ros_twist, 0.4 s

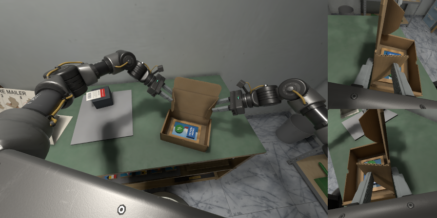R 593 -114 1000, 2 81 -58, 100 -3 -2, 36. L 601 109 1002, -4 -82 -57, -100 4 1, 36. Base. Head 15 52. Camera 122 20 1515, 60 16 -79, 26 -97 0

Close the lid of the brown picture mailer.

right_twist: {linear: {x: 0.017, y: 0.033, z: 0.000}, angular: {x: 0.02, y: 0.00, z: 0.00}}
right_gripper: {position: 0.007}
left_twist: {linear: {x: 0.011, y: -0.033, z: 0.001}, angular: {x: 0.00, y: 0.00, z: 0.02}}
left_gripper: {position: 0.007}
cmd_vel: {linear: {x: 0.000, y: 0.000}, angular: {z: 0.000}}
head: {pan: 0.00, tilt: 0.00}
